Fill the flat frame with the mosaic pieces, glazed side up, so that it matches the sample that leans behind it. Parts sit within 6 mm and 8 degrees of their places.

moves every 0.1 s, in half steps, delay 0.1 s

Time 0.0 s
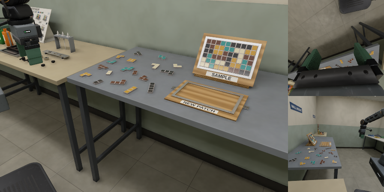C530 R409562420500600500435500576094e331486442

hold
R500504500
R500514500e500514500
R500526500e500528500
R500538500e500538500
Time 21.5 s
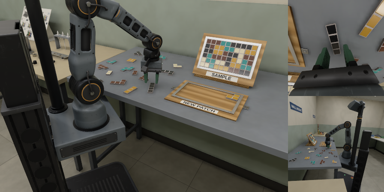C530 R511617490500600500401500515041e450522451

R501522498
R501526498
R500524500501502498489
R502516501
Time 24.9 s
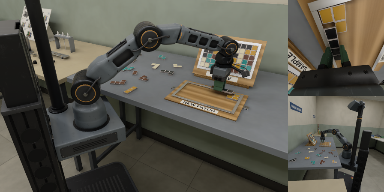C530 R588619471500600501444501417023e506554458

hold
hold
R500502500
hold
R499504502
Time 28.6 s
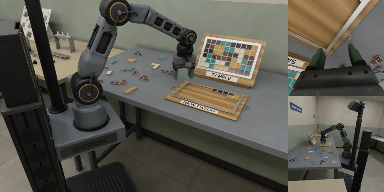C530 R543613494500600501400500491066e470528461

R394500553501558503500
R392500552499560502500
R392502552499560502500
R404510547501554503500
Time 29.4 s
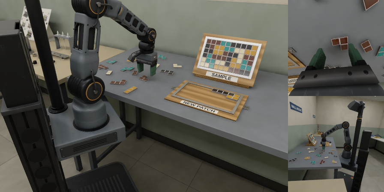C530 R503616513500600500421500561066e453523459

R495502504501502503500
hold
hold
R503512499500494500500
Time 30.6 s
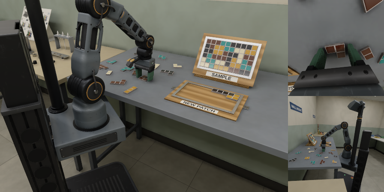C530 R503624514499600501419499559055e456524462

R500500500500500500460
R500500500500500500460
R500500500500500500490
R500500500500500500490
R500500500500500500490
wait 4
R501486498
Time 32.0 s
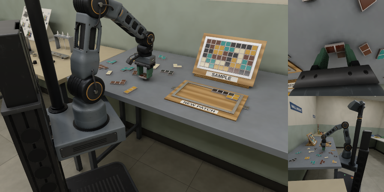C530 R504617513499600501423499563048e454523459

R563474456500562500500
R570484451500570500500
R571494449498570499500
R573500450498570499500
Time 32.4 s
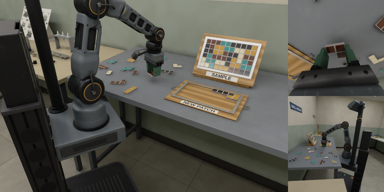C530 R516613505499600502454498589048e456523458

R573502450500570500500
R571502449500572500500
R571500449500572500500
R573500450500570500500
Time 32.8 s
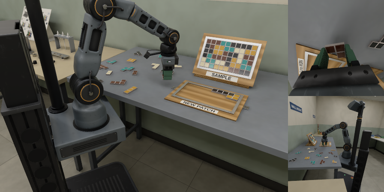C530 R534613492500600501513499599048e466526458

R574500448499572502500
R574500448499572502500
R573500450498572499500
R570500451498570499500
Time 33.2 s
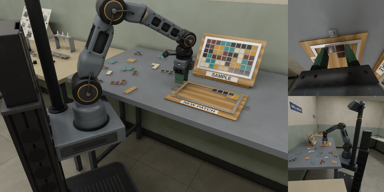C530 R548613482499600502558499582048e474529457

R571500449500570500500
R573500450500570500500
R574500448500572500500
R571502449500570500500
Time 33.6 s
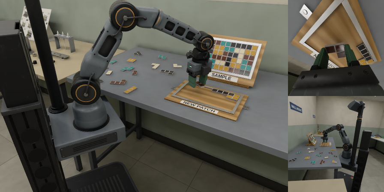C530 R564613470499600501592500540048e485534455

R571502449501570498500
R572506452499570497500
R572512452500570500500
R566520455500564500500
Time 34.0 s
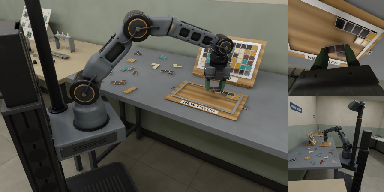C530 R582614458500600501598500479048e500547451

R554524461500552500500
R539520473498538499500
R523514485498522499500
R510506494500510500500
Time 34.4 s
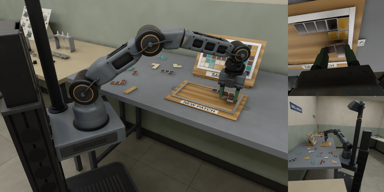C530 R592618450501600501585500447048e508556449

hold
hold
hold
R499502502
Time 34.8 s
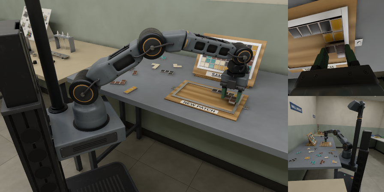C530 R593619450500600501583500444048e508557448

R499504502
R499506502
R500508500
R500510500
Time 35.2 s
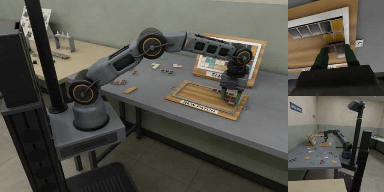C530 R593620450500600501583500444048e508557448

R500510500
R500508500
R500504500
R500502500
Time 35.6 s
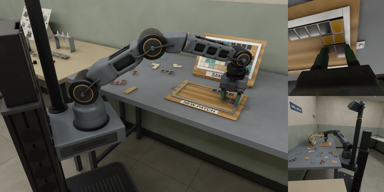C530 R593622450500600501583500444048e509557448

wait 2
R502500501
R504500500500500500514
R504500500500500500506
R502500501
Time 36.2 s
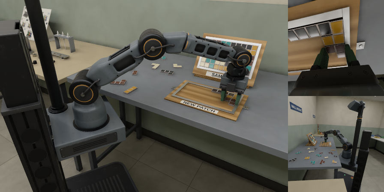C530 R593622450500600501583500445048e509558449

hold
hold
hold
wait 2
R500486500
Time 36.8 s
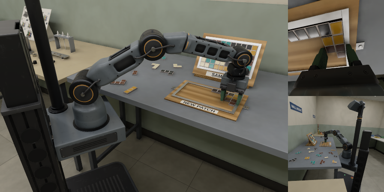C530 R593622450500600501583500444054e509558449

R497472501500498500512
R486464511500496500500
R470464527500490500500
R441472553500480500500
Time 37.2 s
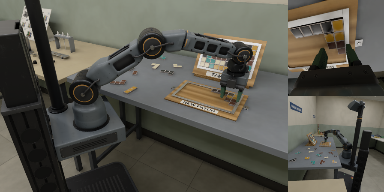C530 R591616452500600501584500446055e506553450

R417482574500474500500
R408490583500470500500
R405498584500468500500
R405500584500468500500
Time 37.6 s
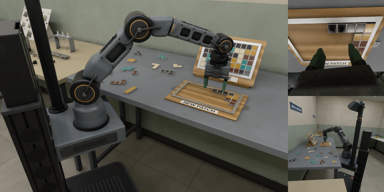C530 R574613468501600501594500465066e490538456

R405500584500470500500
R408500583499470502500
R407500585501468503500
R407500585502468501500
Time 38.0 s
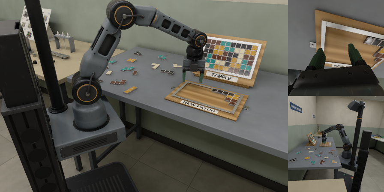C530 R556613484501600501599499485066e480532459

R405500584500470500500
R405500584499470502500
R407500585501468503500
R407500585502468501500
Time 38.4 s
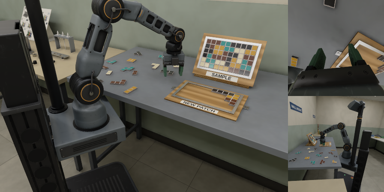C530 R532613505501600500599499512066e466527463

R407500585502470501500
R407500585501470503500
R407500585501468503500
R406500586502468501500
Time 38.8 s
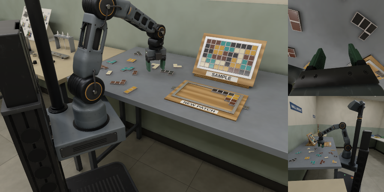C530 R512613523500600501594500535066e459526467

R406500586500470500500
R408500585500470500500
R407500587501468503500
R406498586501470503500
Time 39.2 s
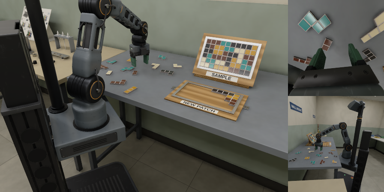C530 R491613542501600500583499556066e455527474

R403500587502470501500
R407500585502468501500
R408502585501468503500
R417510578501472503500
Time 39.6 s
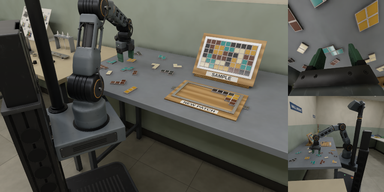C530 R471613560500600501567500574066e451532485

R427518566502478501500
R449518546502484501500
R468514531500490500500
R485508515500494500500
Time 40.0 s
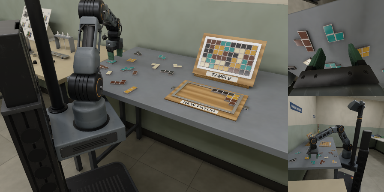C530 R457616573499600501555500584066e448537493

hold
hold
hold
hold
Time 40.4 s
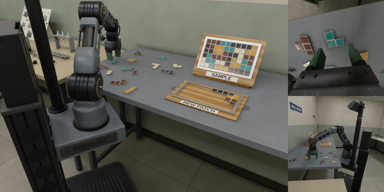C530 R456617574499600500553500585066e447537494

R501512503
R501524503
R501528503
R500524500500500500489
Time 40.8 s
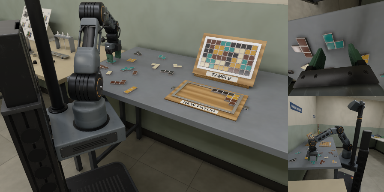C530 R456620574499600501553500585066e448538495

R500518500
R500510500
R500504500
hold
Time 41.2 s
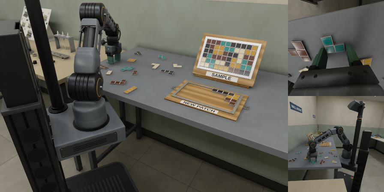C530 R456624574499600501553500585055e448539496

R501500498500500500460
R501500498500500500460
R500500500500500500460
R500500500500500500490
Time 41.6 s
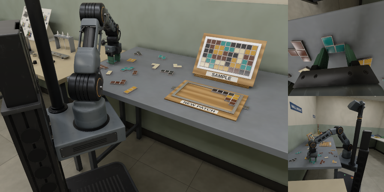C530 R456624574499600501553500585048e448539496

R500500500500500500490
R500500500500500500490
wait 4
R500486500
R504472497
R514464487500504500500
R528464472500510500500
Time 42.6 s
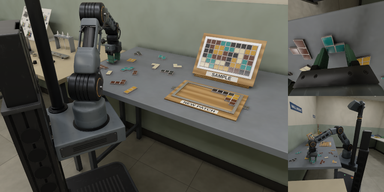C530 R457620574499600501554500584048e448537494

R555466443500520500500
R578472419500526500500
R590482409500530500500
R589494411498532499500
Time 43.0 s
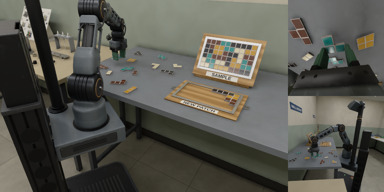C530 R470613560499600502566499575048e452530481

R590500409498532499500
R591502407500532500500
R591502407500532500500
R590500409498530499500
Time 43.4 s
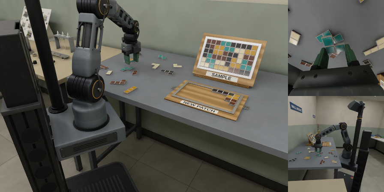C530 R490613540499600502583500556048e455526469

R587500410498530499500
R588500408498532499500
R591500407498532499500
R592500410498530499500
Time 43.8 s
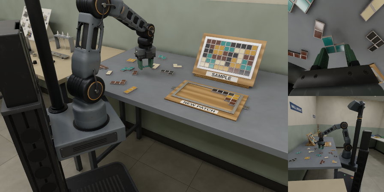C530 R506613522499600502592500538048e457525464

R592500410498530499500
R593500408498532499500
R590500409498532499500
R590500409498532499500
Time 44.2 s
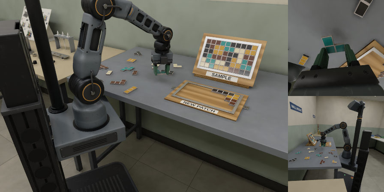C530 R528613500499600501599500512048e464525459

R593500408498530499500
R592500410501530498500
R590500409501532498500
R590500409498532499500
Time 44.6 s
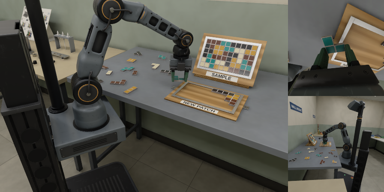C530 R548613479500600502599500488048e475529456

R593502408498530499500
R593502408498530499500
R590508409498532499500
R590516409498532499500
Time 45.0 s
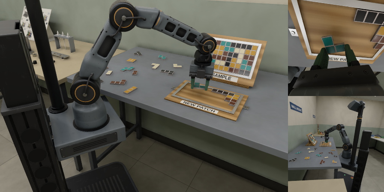C530 R567613459500600501594500465048e489536451

R584522417501528498500
R571524429501524498500
R550520452498516499500
R532516469498510499500
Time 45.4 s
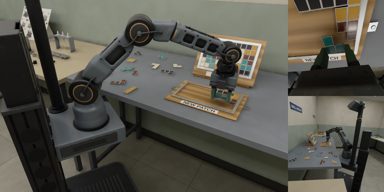C530 R583617442500600501585500447048e501548445

R515510488
hold
hold
hold
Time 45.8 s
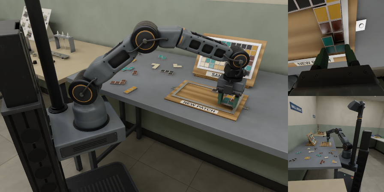C530 R586619440501600501584500445048e503550444

hold
R498502499
R498504499
R498506499500502500500
R500508500
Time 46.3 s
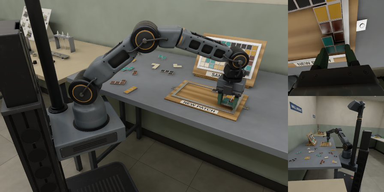C530 R586620440501600501583500445048e503550444

R500508500
R500508500
R500508500
R500506500
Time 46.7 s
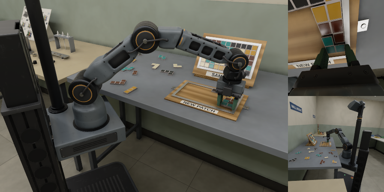C530 R586622440501600501583500444048e503550444

hold
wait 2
R504500502
R505500503500498500515
R504500502500498500506
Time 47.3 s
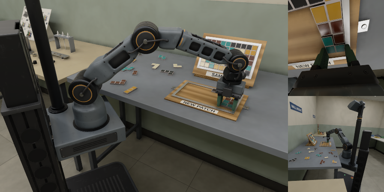C530 R586622440501600501583500444048e504551444

hold
hold
hold
hold
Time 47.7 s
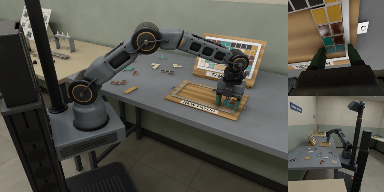C530 R587622440501600501584500445059e504551444

hold
hold
hold
R500486500
R497472501500500500512
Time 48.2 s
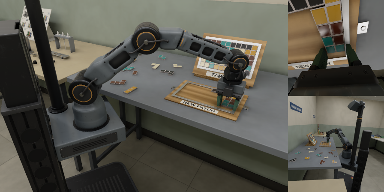C530 R587621440501600501584500445054e504550444

R484464510500496500500
R465464520500490500500
R431472541500482500500
R403482558500474500500
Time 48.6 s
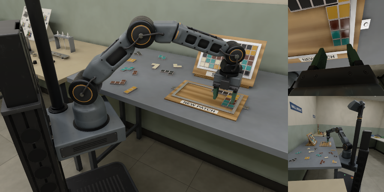C530 R578614445501600501587500452066e496542446

R388490564500470500500
R386498563499468502500
R387502561501468503500
R385500562501468503500
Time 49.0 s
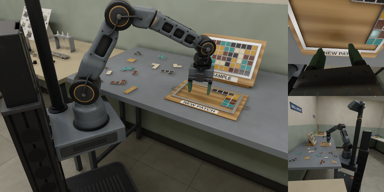C530 R554613459501600501596499474066e476529451

R384500559500470500500
R385500557500470500500
R382500558501468503500
R383500556501468503500
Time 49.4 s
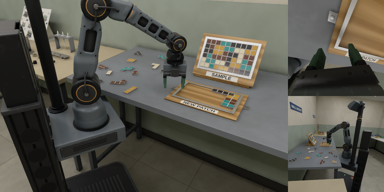C530 R528613472501600501600499497066e456523451

R384502555501470503500
R383500552501470503500
R383500552501470503500
R381500551502470501500
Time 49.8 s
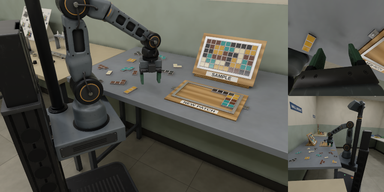C530 R503613484500600501598500520066e439522444

R380500548502468501500
R379500547501468503500
R379500547501470503500
R379500547501470503500
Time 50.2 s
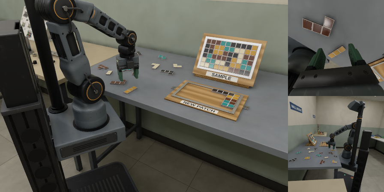C530 R476613494501600501590499543066e433524432

R378498545501468503500
R381500542501470503500
R389508537501472503500
R405516532500478504500
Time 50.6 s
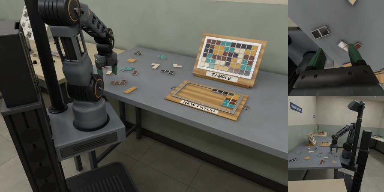C530 R451614503501600501578499562066e441524428

R431518525500484504500
R458514516501490503500
R480506508
hold
